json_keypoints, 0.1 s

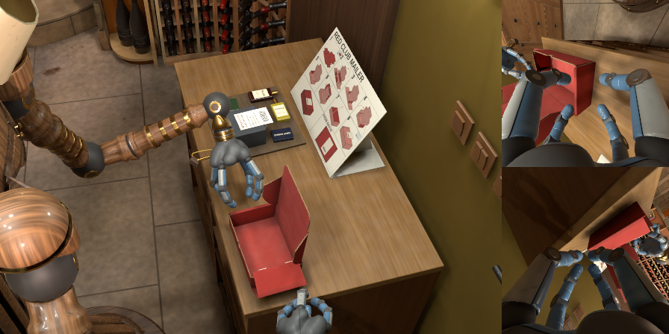R 634 -263 872, 46 76 -47, 4 51 86, 22, tips 0 -21 179, 21 0 179, 0 21 179, -21 0 179. L 603 125 881, -1 -67 -74, -70 54 -47, 79, tips 0 49 179, 50 0 179, 0 -49 179, -49 0 179. Base. Camera 224 -901 2329, 24 59 -77, 93 -38 0
{"right": {"points": [579.5, -353.4, 928.4, 633.7, -273.5, 854.1, 635.2, -252.0, 890.1], "thumb": [0.0, -20.8, 179.1], "index": [20.6, -0.2, 178.9], "middle": [0.2, 20.8, 178.9], "ring": [-20.9, 0.0, 179.2]}, "left": {"points": [603.9, 204.9, 970.2, 567.9, 151.4, 857.4, 637.2, 98.0, 904.4], "thumb": [0.0, 49.5, 178.9], "index": [49.7, -0.3, 178.6], "middle": [-0.3, -49.5, 178.5], "ring": [-49.4, 0.3, 178.9]}, "base": [0.0, 0.0, 0.000]}

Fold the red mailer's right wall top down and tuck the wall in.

{"right": {"points": [577.2, -346.9, 926.3, 632.0, -267.5, 852.0, 633.7, -246.0, 888.1], "thumb": [0.0, -21.0, 179.4], "index": [21.2, -0.4, 179.1], "middle": [0.0, 20.9, 179.3], "ring": [-20.8, 0.0, 179.2]}, "left": {"points": [606.8, 203.6, 965.6, 569.8, 150.9, 852.8, 638.1, 96.2, 899.6], "thumb": [0.0, 49.2, 178.8], "index": [49.7, -0.3, 178.5], "middle": [-0.3, -49.6, 178.5], "ring": [-49.5, 0.3, 178.9]}, "base": [-0.1, 0.0, 0.000]}
